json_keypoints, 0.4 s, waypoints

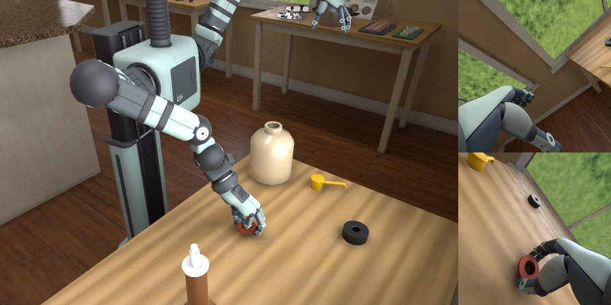R 477 -309 15, 1 1 -100, 99 -13 1, 41, tips 13 13 104, 20 66 105, 5 66 105, -8 34 51. L 506 244 367, 0 0 -100, -100 0 0, 81, tips 13 10 103, 18 -89 104, 3 -89 105, -11 -90 102. Base. Camera 718 -918 641, -36 76 -54, 90 43 0
{"right": {"points": [476.1, -309.9, 135.4, 446.7, -305.3, 15.2, 507.2, -312.9, 15.6], "thumb": [12.6, 12.5, 104.3], "index": [20.4, 65.7, 105.2], "middle": [5.0, 66.4, 104.9], "ring": [-8.3, 33.7, 50.8]}, "left": {"points": [506.2, 244.3, 486.5, 455.8, 244.3, 366.6, 556.4, 244.2, 366.5], "thumb": [12.6, 10.3, 103.3], "index": [17.7, -89.0, 104.3], "middle": [3.3, -89.5, 105.3], "ring": [-10.6, -90.1, 102.1]}, "base": [0.0, 0.0, 0.000]}

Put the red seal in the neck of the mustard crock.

{"right": {"points": [475.7, -305.0, 154.9, 453.4, -301.6, 34.8, 499.5, -306.8, 35.1], "thumb": [12.8, 19.2, 103.5], "index": [19.8, 63.0, 104.4], "middle": [5.0, 63.1, 104.2], "ring": [-8.4, 35.2, 48.8]}, "left": {"points": [506.2, 244.5, 486.5, 455.8, 244.4, 366.6, 556.4, 244.3, 366.5]}}
